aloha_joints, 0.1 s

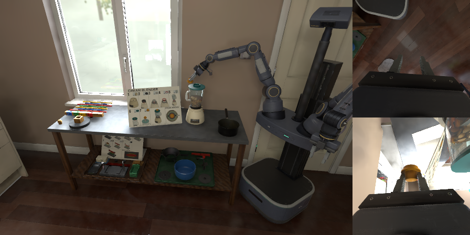R joints 37 17 -12 75 6 33 -24, 471 -667 308, 56 -36 -74, 55 84 0, 32. L joints 33 8 17 124 -31 45 11, 334 323 147, 3 0 -100, -9 100 0, 46. Torso joints 430. Base. Camera 1348 659 811, -43 -77 -48, -87 49 0
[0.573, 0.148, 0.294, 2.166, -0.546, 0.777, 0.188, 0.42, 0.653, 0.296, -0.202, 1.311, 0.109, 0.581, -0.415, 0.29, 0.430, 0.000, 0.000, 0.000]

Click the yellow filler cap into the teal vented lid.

[0.574, 0.147, 0.294, 2.166, -0.545, 0.776, 0.186, 0.42, 0.486, 0.175, -0.254, 1.353, -0.064, 0.668, -0.222, 0.00, 0.430, 0.000, 0.000, 0.000]
